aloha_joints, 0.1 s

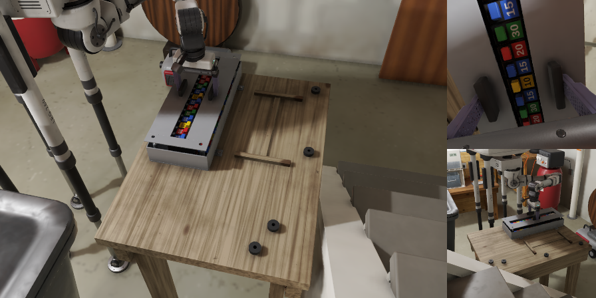R joints -66 91 82 141 83 95 25, 545 -22 102, 0 0 -100, -98 18 0, 104. Torso joints 601. Base. Camera 711 -937 856, -7 67 -74, 100 7 -4
[-1.154, 1.583, 1.425, 2.458, 1.454, 1.653, 0.441, 0.94, 0.601, 0.000, 0.000, 0.000]

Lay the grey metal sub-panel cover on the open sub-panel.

[-1.155, 1.580, 1.435, 2.460, 1.464, 1.649, 0.440, 0.86, 0.602, 0.000, 0.000, 0.000]
